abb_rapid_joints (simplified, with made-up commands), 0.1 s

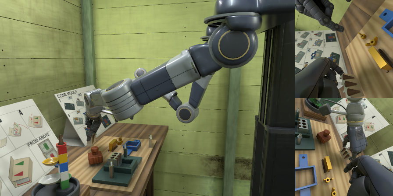R joints 16 26 -1 94 32 -98 -49, 505 -218 140, 0 0 -100, 71 71 0, 46, tips 15 5 125, 15 88 126, 6 43 74, -10 40 66, -21 39 59. L joints 0 64 -78 45 75 -39 -51, 627 -102 84, 37 5 -93, -14 99 0, 36, tips 15 -11 124, 16 -79 125, 6 -44 70, -10 -40 62, -21 -39 56. Torso joints 659. Base. Camera 166 764 427, 21 -96 -18, -98 -22 -1
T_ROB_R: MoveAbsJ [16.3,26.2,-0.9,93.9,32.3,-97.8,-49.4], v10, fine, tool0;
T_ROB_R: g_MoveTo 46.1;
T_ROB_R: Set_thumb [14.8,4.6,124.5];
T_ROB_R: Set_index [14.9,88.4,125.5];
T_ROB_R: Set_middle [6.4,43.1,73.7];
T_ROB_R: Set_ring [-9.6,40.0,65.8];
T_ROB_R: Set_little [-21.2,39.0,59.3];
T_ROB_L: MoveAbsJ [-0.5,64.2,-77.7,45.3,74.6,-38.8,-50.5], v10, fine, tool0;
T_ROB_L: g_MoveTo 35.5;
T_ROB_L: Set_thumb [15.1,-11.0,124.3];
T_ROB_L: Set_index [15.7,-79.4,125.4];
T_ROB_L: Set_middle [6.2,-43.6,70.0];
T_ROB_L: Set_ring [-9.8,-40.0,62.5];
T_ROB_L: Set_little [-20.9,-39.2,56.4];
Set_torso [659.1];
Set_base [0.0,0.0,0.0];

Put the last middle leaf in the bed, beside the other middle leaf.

T_ROB_R: MoveAbsJ [16.2,26.1,-0.9,94.0,32.2,-97.8,-49.4], v10, fine, tool0;
T_ROB_R: g_MoveTo 46.5;
T_ROB_R: Set_thumb [14.9,4.1,124.5];
T_ROB_R: Set_index [14.9,88.0,125.5];
T_ROB_R: Set_middle [6.4,43.1,73.8];
T_ROB_R: Set_ring [-9.6,40.0,65.4];
T_ROB_R: Set_little [-21.0,39.0,59.4];
T_ROB_L: MoveAbsJ [8.3,65.8,-81.5,60.4,69.9,-43.0,-41.4], v800, fine, tool0;
T_ROB_L: g_MoveTo 20.7;
T_ROB_L: Set_thumb [16.2,-29.5,122.3];
T_ROB_L: Set_index [16.8,-61.1,122.4];
T_ROB_L: Set_middle [6.2,-43.6,67.0];
T_ROB_L: Set_ring [-9.8,-40.1,59.8];
T_ROB_L: Set_little [-20.4,-39.2,54.2];
Set_base [-0.2,-0.1,0.0];
